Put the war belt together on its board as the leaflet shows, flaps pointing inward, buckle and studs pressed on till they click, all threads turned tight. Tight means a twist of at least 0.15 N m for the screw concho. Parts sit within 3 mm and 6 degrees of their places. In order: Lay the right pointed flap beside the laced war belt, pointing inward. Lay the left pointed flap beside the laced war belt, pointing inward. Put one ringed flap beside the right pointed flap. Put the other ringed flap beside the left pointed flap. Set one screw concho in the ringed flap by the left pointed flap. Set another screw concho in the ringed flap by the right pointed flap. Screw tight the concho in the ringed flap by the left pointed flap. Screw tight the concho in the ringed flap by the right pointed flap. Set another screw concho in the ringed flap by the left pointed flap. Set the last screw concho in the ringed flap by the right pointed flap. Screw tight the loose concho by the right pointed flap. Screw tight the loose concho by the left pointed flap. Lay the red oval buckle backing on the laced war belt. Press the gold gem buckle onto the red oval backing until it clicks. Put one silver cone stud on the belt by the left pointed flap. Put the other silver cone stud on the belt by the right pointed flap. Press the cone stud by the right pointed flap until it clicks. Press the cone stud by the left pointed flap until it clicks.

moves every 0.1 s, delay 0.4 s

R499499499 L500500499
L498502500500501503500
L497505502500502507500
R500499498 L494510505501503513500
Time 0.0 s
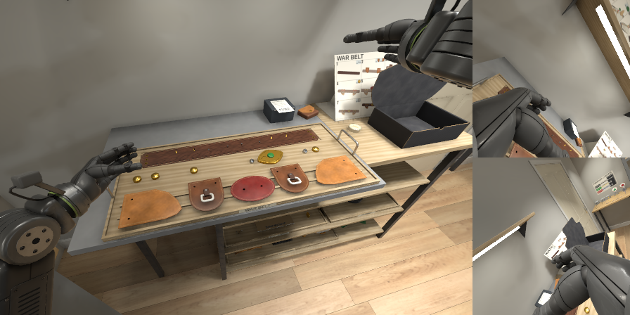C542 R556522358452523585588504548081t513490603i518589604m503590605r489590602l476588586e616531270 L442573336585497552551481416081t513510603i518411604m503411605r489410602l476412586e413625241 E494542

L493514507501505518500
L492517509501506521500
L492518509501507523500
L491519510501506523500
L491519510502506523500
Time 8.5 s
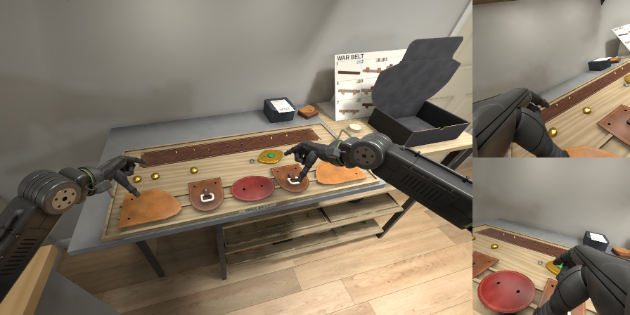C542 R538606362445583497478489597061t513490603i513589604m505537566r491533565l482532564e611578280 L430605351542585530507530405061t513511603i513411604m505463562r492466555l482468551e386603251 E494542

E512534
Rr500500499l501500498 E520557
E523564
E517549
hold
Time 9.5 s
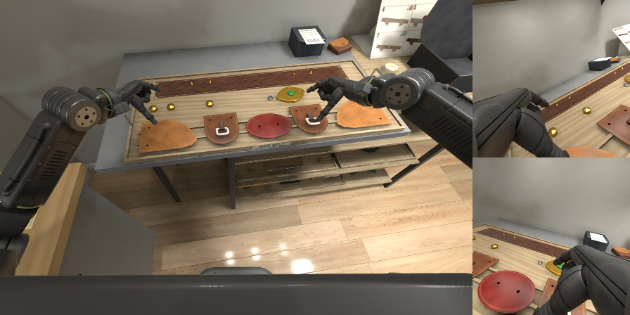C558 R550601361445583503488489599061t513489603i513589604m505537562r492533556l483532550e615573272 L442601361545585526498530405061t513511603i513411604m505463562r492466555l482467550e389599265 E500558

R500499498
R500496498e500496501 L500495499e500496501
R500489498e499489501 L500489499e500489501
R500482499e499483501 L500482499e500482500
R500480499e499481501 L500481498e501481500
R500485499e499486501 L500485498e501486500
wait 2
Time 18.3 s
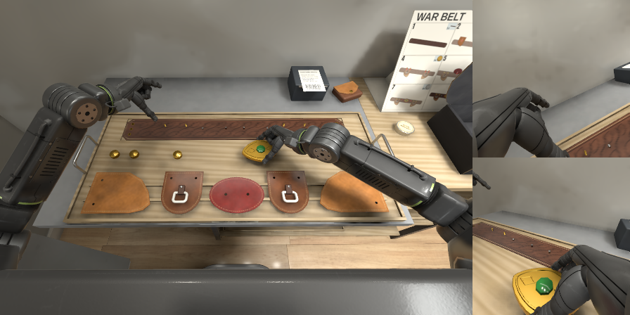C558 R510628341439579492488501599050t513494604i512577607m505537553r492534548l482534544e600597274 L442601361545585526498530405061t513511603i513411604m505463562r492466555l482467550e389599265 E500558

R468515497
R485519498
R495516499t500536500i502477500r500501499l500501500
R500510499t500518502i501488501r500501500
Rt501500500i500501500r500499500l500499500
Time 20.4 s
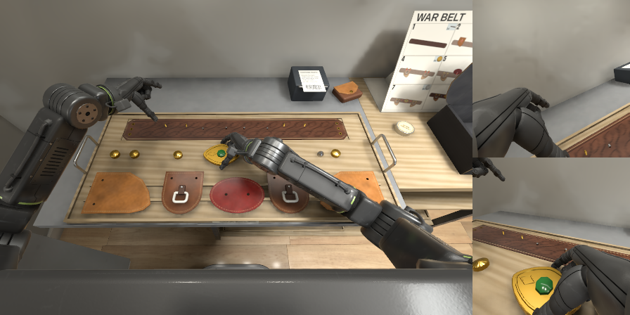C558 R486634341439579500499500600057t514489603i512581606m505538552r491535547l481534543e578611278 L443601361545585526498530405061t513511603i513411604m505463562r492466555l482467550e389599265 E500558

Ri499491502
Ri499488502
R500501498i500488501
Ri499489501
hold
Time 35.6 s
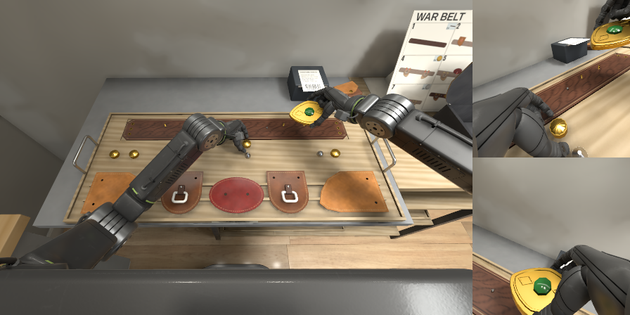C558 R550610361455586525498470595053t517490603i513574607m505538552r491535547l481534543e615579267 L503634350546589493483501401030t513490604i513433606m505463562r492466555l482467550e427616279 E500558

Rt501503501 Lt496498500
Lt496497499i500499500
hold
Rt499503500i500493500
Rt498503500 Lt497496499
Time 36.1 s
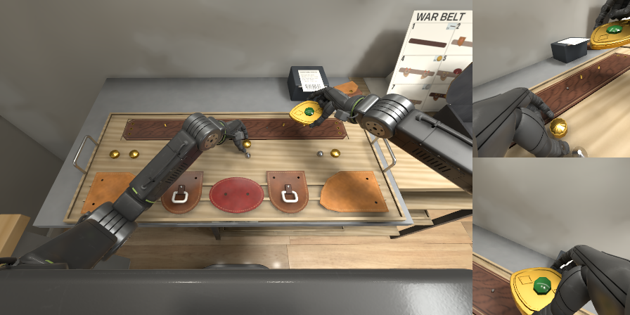C558 R550610361455586525497470595053t518490602i513574607m505538552r491535547l481534543e615579267 L503634350546589492483500402027t513489605i513436605m505463562r492466555l482467550e427615279 E500558

hold
Rt499503501
Lt497495499
Ri500493501
Rt499503500
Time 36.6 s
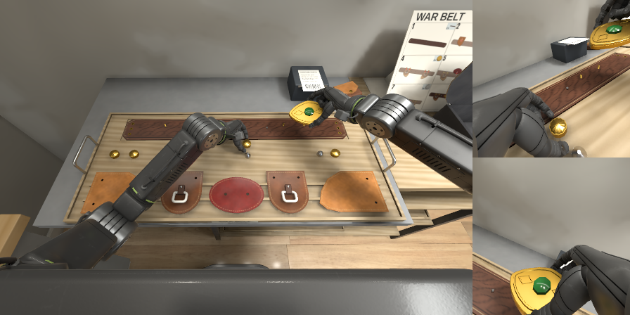C558 R550610361455586525498470595053t518490602i512574606m505538552r491535547l481534543e615579267 L503634350546589492483500402027t513489604i513435605m505463562r492466555l482467550e427616279 E500558

Rt498503500 Lt497495500
hold
Rt500503501
hold
Ri501493500
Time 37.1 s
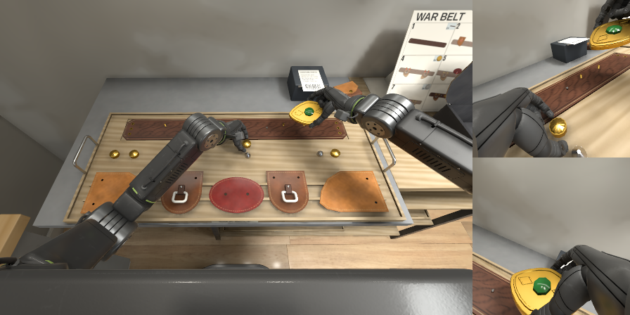C558 R550610361455586525498470595053t517490603i512574607m505538552r491535547l481534543e615579267 L503634350546589492483500402026t513487604i513435605m505463562r492466555l482467550e427616279 E500558

Rt499503500
Rt498503500
hold
hold
Rt499504501
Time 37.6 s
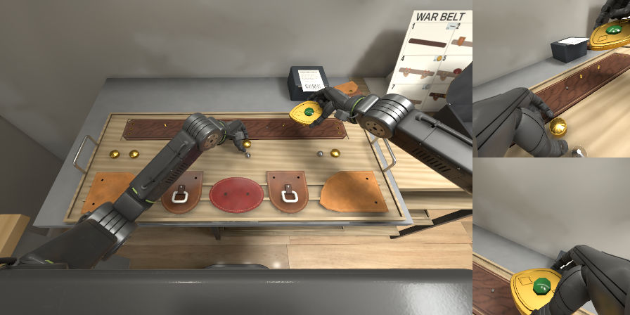C558 R550610361455586525498470595053t518490603i512573607m505538552r491535547l481534543e615579267 L503634350546589492483500402025t513487604i513435605m505463562r492466555l482467550e427616279 E500558

hold
Rt500503501
Rt501503500
hold
Rt500503500
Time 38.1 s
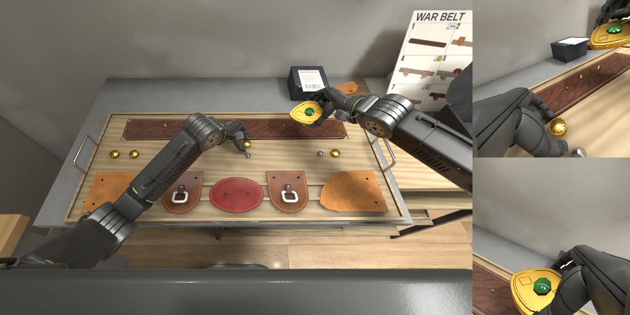C558 R550610361455586525498470595053t516490603i512574607m505538552r491535547l481534543e615579267 L503634350546589492483500402025t513487604i513435605m505463562r492466555l482467550e427616279 E500558

Rt501503501
hold
hold
Rt499503500
Rt498503500
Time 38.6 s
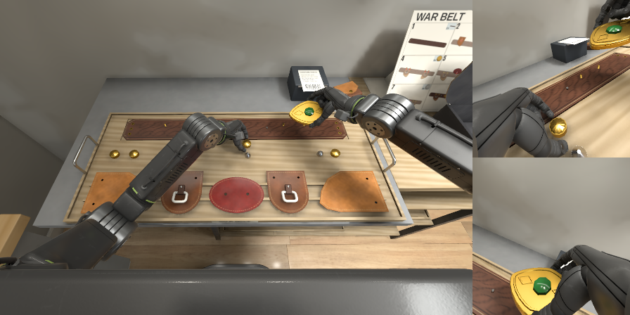C558 R550610361455586525498470595053t518490602i512574607m505538552r491535547l481534543e615579267 L503634350546589492483500402025t513487604i513435605m505463562r492466555l482467550e427616279 E500558

hold
Rt498503501
L499502499
L499495499
Rt499503500 L498486499t497498500i500498500
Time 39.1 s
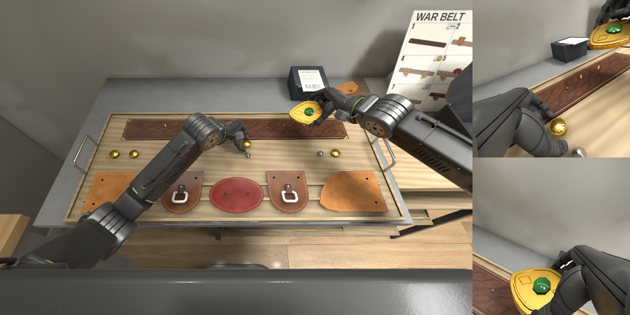C558 R550610361455586525498470595053t518490602i512574607m505538552r491535547l481534543e615579267 L503634350546589492483500402025t513487604i513435605m505463562r492466555l482467550e427616279 E500558

L493475497502501501500t497504500i500494500
L485466492504502503500t502507500
R491500496499500501500t501503501 L471469485507505506500t503507500
R480502493498499502500t500504501 L459477478509507509500
R467505489497499503500t500504501 L450485474511509511500
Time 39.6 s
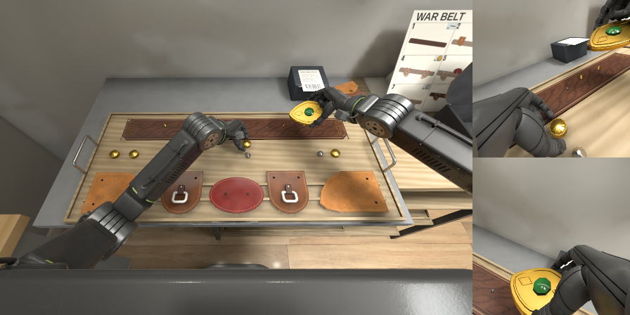C558 R550610361455586525498470596053t516490603i512574607m505538552r491535547l481534543e615578267 L503631350545589492483500402023t510484604i513434605m505463562r492466555l482467550e427615279 E500558

R457508487496498504500t499503500 L445490472512510513500
R451509485495498505500 L444493471512511513500
R449509484494498506500e480523515 L444495471512511514500
R448509484494498506500t501503501e477523516 L444498471512511514500
R448509484494498506500 L445500471513511514500
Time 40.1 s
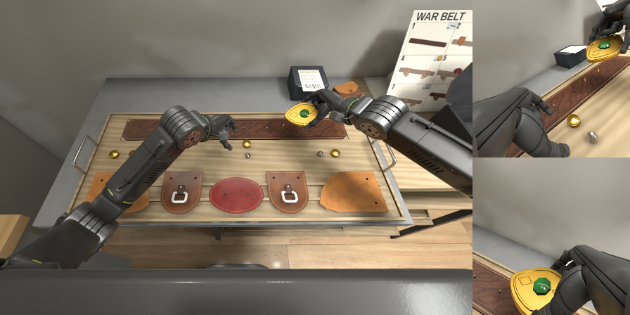C558 R544611359453585523497473596053t517491603i512574607m505538552r491535547l481534543e613583269 L489621343536593500475509404033t513492604i513429605m505463562r492466555l482467550e411612275 E500558

R448510484494498506500 L450502473511510512500
R448510483494498505500t499503500 L458503477510508510500
R448510483494498505500t498503500 L471502484506505507500
R449510484494498506500
R449510484494498506500 L495500496501501502500
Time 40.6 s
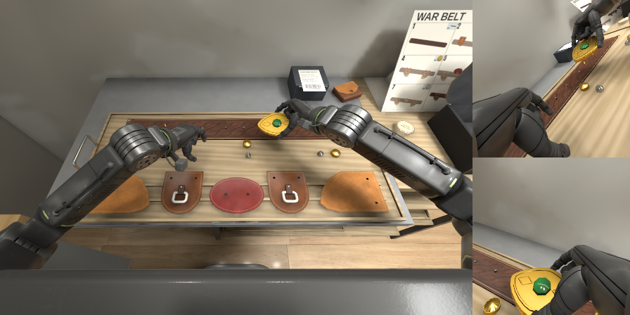C558 R523615353445582515497480598053t518490603i512574607m505538552r491535547l481534543e604593274 L466620333518597513458520411033t513492604i513429605m505463562r492466555l482467550e389601260 E500558

R450510484494498506500e466521510
R453512485495498505500t500504501e467519508
R458514486496498505500e470517504
R469518489497499504500t500503501e477515500 L500499499
R482522493t501503500e485511496
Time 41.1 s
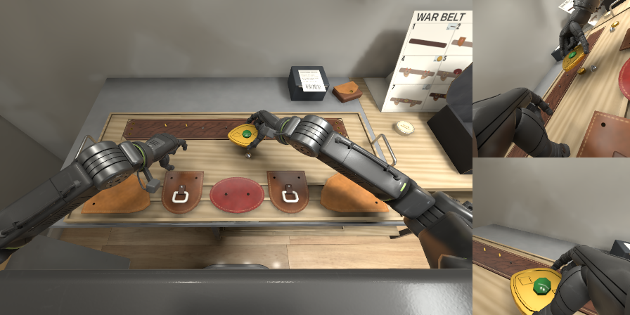C558 R501619346439579506495489599053t517490602i512574607m505538552r491535547l481534543e590603279 L457621328512597519452523415033t513492604i513429605m505463562r492466555l482467550e382594254 E500558

R492521496t500503500e492508495
R498519498e496506494
R500512498t500503501
hold
hold
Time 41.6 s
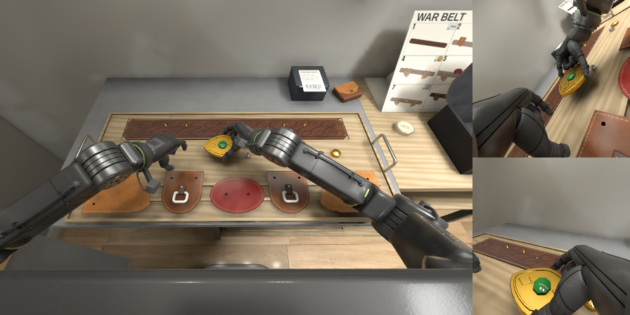C558 R487627342434575501494494600053t518491602i512574607m505538552r491535547l481534543e582609279 L457621328511597519452523415033t513492604i513429605m505463562r492466555l482467550e382594254 E500558

R501500499t499503500
Rt498503500
hold
Rt499503501
hold
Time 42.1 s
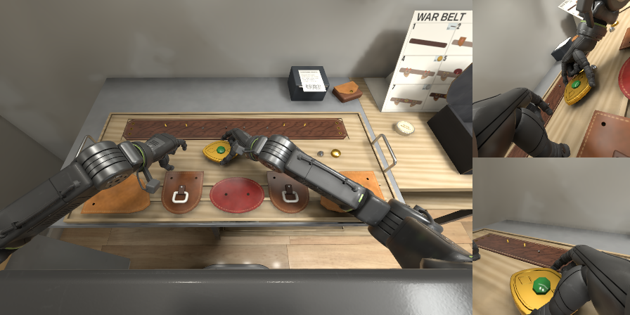C558 R487630342434575501494494600053t518491603i512574607m505538552r491535547l481534543e581610278 L457621328511597519452523415033t513492604i513429605m505463562r492466555l482467550e382594254 E500558

hold
Rt499503500
hold
Rt498503500
Rt500503501
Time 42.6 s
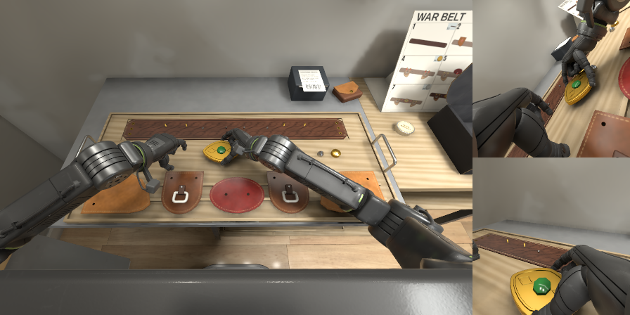C558 R487631342434575501494494600053t517490603i512574607m505538552r491535547l481534543e581610278 L457621328511597519452523415033t513492604i513429605m505463562r492466555l482467550e382594254 E500558

Rt499504501
Rt501503501
Rt500503500
hold
Rt499503500
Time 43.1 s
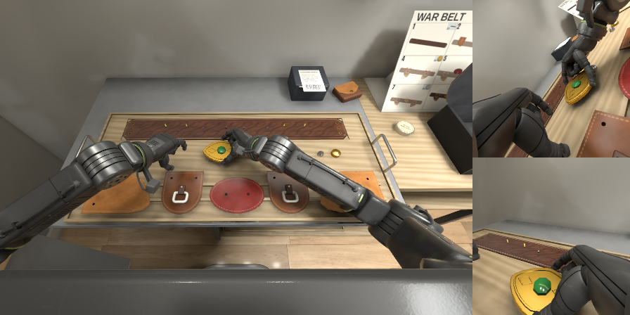C558 R487631342434575501494494600053t516490603i512574607m505538552r491535547l481534543e581610278 L457621328511597519452523415033t513492604i513429605m505463562r492466555l482467550e382594254 E500558

Rt500503501
hold
R500501499499500500500t501503501
R501505499498500499500t499503500
R501508498
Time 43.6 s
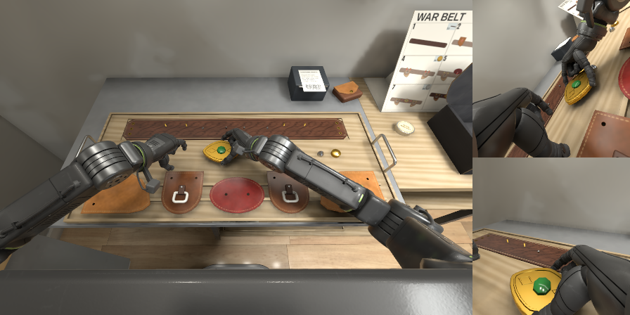C558 R487631342434575501494494600053t517490602i512574607m505538552r491535547l481534543e581610278 L457621328511597519452523415033t513492604i513429605m505463562r492466555l482467550e382594254 E500558

R501509498498500499500t498503500
R500507498t500503501
R500504499
hold
Rt499503500
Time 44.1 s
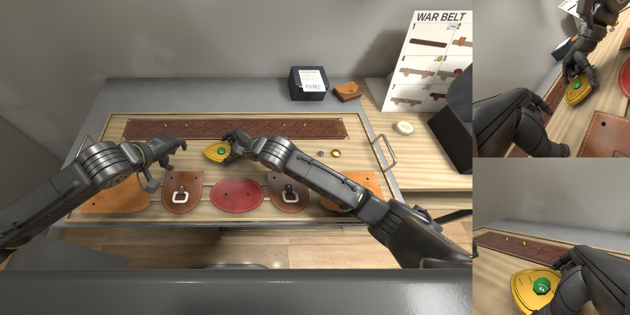C558 R487633342435576499494496600053t517490602i512574607m505538552r491535547l481534543e581610278 L457621328511597519452523415033t513492604i513429605m505463562r492466555l482467550e382594254 E500558

hold
Rt498503500
Rt500503501
hold
Rt497499501i500517497m500499510r500499508l501499507
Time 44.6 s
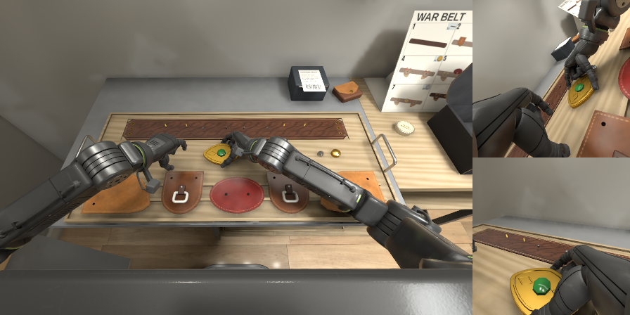C558 R487634342435576499494496600053t517490603i513574607m505538552r491535547l481534543e580610278 L457621328511597519452523415033t513492604i513429605m505463562r492466555l482467550e382594254 E500558

Rt495499500i500520495
Rt495500500i501520494
Rt498500500i500505498
Ri500498501m500500501r500500502
Ri500496502
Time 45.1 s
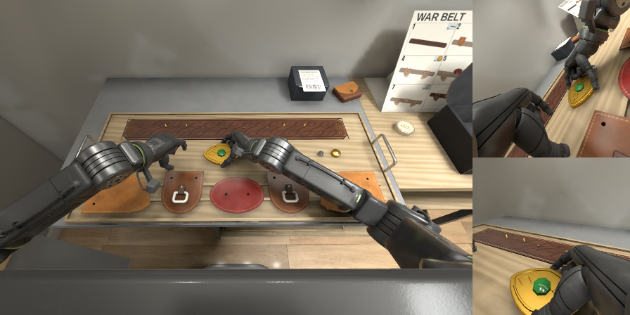C558 R487634342435576499494496600057t515489603i512581606m505537557r491534551l482533546e580610278 L457621328511597519452523415033t513492604i513429605m505463562r492466555l482467550e382594254 E500558

Rt499501500
Rt500501500i500498501r500501501
hold
R501498499t500501500
R501490499t499501501
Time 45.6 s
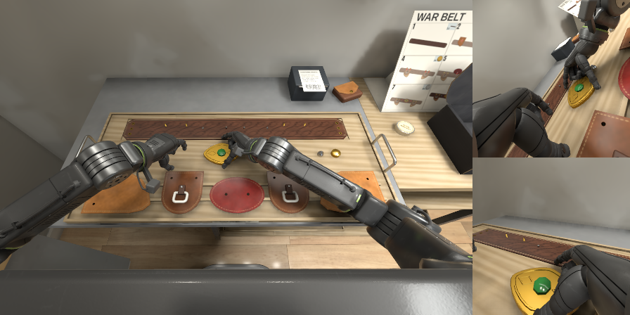C558 R487634342435576499494497600062t512489603i513590603m505537563r491533556l482533550e580610278 L457621328511597519452523415033t513492604i513429605m505463562r492466555l482467550e382594254 E500558

R500480500t500506502i500497501r500500499
R497472502501495498500t500511502i500492502
R493470504502490496500t501512501i500489501
R489476507503484495500i500488500
R487484509504481494500i500490500
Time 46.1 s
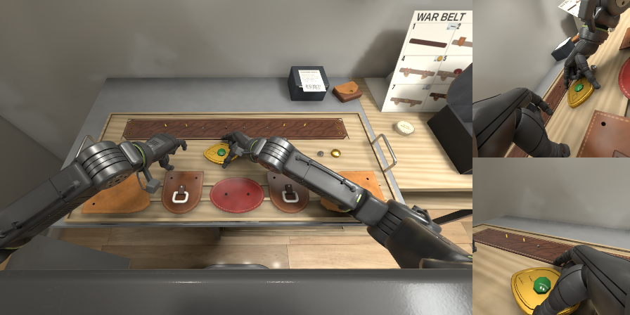C558 R487632342435576499494497600060t512490603i513589604m505537563r491534556l482533550e581610278 L457621328511597519452523415033t513492604i513429605m505463562r492466555l482467550e382594254 E500558

R487492510504479493500t500503499i500496500
R487495510505479493500t500503498i500495500
R486497510505479493500t500501500i500499500
R486498510505479493500t500506500i500490499m500500499r500500499l500500499
R486498510504479493500t500501500i500498500m501500500r500499500l500499500
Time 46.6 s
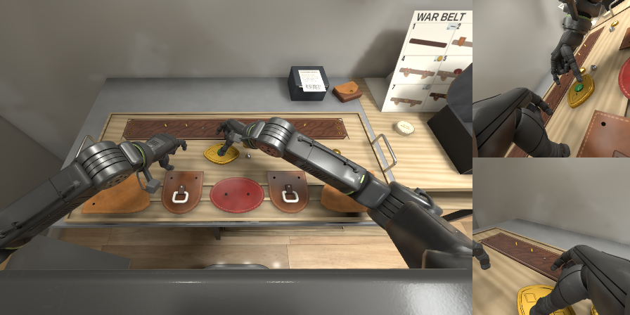C558 R483624344441580490476494597038t513504606i513573605m505537563r492534555l482533550e580602289 L457621328511597519452523415033t513492604i513429605m505463562r492466555l482467550e382594254 E500558

R486499510504479492500t500502500m500499500r500500501
R486499509504479492500i500501500m500500501r500500501l500500501
R486500509505479493500t500511499i501488499m500500498r500501499l500501499
R486499509505479493500t500501500i500501500m500501500r500500499l501500500
R486500509505479493500t500506499i500497500
